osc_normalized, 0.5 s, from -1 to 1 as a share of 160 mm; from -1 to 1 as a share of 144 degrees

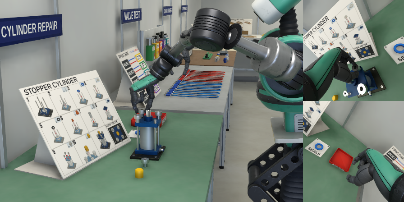R 447 -288 231, 0 0 -100, 100 -1 0, 23, tips 15 20 124, 15 73 125, 6 44 75, -10 40 66, -22 39 60. L 522 71 149, 0 -1 -100, -100 -7 0, 9, tips 14 -30 124, 16 -63 126, 7 -45 63, -10 -41 57, -22 -41 52. Base. Camera 178 1563 525, 20 -96 -22, -98 -20 0

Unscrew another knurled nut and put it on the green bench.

[0.000, 0.000, 0.000, 0.000, 0.000, 0.000, 0.53, 0.000, 0.000, 0.000, 0.000, 0.000, 0.000, 0.000, 0.000, 0.000, 0.000, 0.000, 0.000, 0.000, 0.000, 0.000, -0.010, -0.008, 0.003, -0.001, -0.002, 0.409, 1.00, 0.000, 0.000, 0.000, 0.000, 0.000, 0.000, 0.000, -0.005, -0.006, -0.001, -0.007, -0.007, 0.000, 0.000, 0.000, 0.000, 0.000, 0.000]
